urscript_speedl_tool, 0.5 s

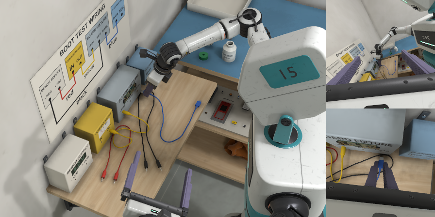R -79 1376 1287, -34 93 17, 44 0 90, 16. L -16 1025 697, 17 7 98, 93 32 -19, 128. Camera 1427, -1 75 66, 100 1 0

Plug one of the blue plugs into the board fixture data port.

speedl(in_tool([0.005, -0.002, 0.010, 0.01, 0.00, -0.03]), a=5) # right
rq_move(255) # right
speedl(in_tool([0.000, 0.000, 0.000, 0.00, 0.00, 0.00]), a=5) # left
rq_move(0) # left
